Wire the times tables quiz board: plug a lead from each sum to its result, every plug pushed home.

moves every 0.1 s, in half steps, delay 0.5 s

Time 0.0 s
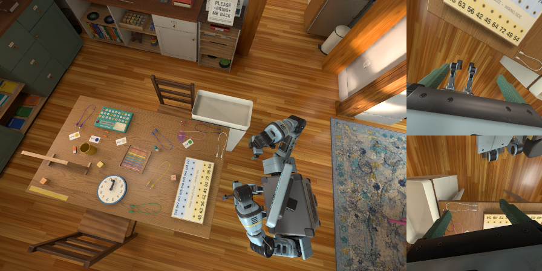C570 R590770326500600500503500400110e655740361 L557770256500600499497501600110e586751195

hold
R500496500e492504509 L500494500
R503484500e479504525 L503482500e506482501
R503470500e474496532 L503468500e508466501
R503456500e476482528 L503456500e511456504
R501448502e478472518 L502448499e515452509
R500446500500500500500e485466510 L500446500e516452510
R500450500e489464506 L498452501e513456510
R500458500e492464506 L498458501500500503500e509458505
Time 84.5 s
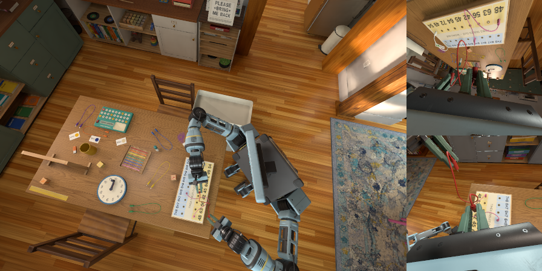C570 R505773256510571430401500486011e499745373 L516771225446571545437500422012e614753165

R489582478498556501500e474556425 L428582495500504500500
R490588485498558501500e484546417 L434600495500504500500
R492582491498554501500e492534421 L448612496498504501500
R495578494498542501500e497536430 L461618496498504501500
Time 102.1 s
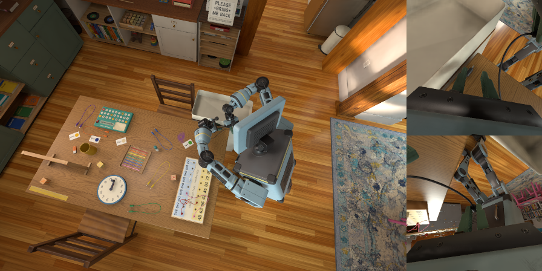C570 R575822375533571438589500546011e619762451 L550840395569571517524500403032e515779311

R491448536524466516500 L495494491
R489442540528458521500 L495494491
R486434543529452525500 L496492493
R484430544530450530500 L495492491
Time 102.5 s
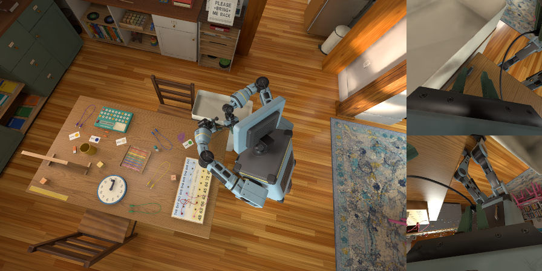C570 R575822375533571438588500547011e619762451 L550840395568571517524500403032e515780312

R484428544527450532500e507446484 L494492489
R483426540524450535500e515462490 L494490487
R482426538521450537500e523482499 L494488487
R481424537516450538500 L493488488
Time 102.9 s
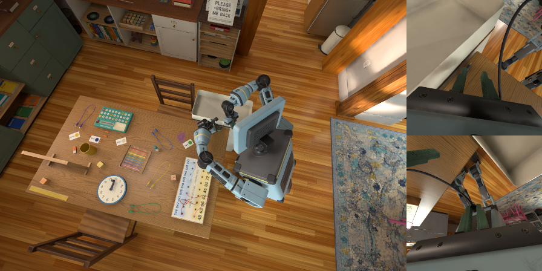C570 R573812382536583457576501565011e616754449 L549839393568571517524500403032e514778310

R480422535512450539500 L493488485
R479422531509450542500e539502507 L492488484
R479420525504450543500e539518512 L490486482
R481420524500450541500e542516510 L490484482
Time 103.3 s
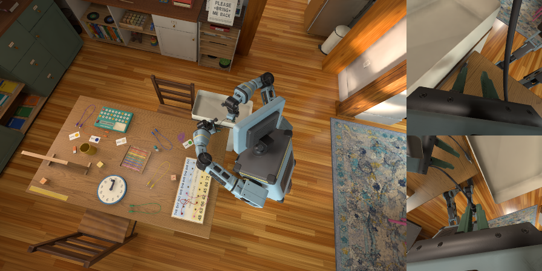C570 R569796391524596486546501589011e617743446 L548837391568571517524500403032e511777307

R481418521496450542500e546516509 L489484480
R482414515493450542500e533528512 L491486479
R485414513488450541500 L489486480
R486416509485450538500 L490484482
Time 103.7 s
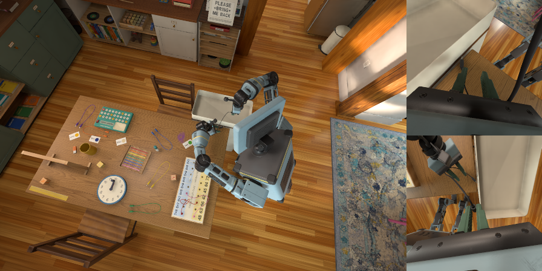C570 R565780398496600500510501599011e625742447 L546834388568571517524500403032e509775304

R489420506482454535500 L490484482e491482486
R491430502483460530500 L490486482
R496440501484466524500 L492488484
R497450500485470520500 L492490484
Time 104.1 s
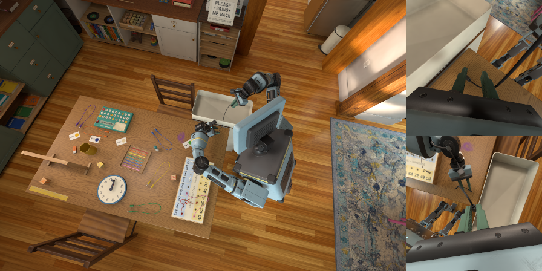C570 R560759403464592487468501595011e633746449 L544831383568571517524500403032e506772300

R497454500486474517500 L493490485
R496456498486476514500 L493490488
R497454497486476514500 L494490489
R500456497485476513500e489496499 L494490489
